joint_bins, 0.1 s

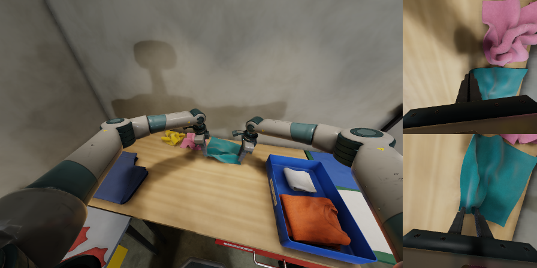R joints 83 25 -105 76 -91 65 -38, 705 -133 32, 4 9 -99, 100 0 4, 29. L joints 75 24 -87 77 -97 75 -37, 688 83 53, 0 -18 -98, 100 0 0, 3. Torso joints 746. Base. Camera 141 14 680, 75 12 -65, 16 -99 0

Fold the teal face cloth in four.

129 128 128 128 129 129 128 73 128 128 128 128 128 128 128 0 128 128 128 128
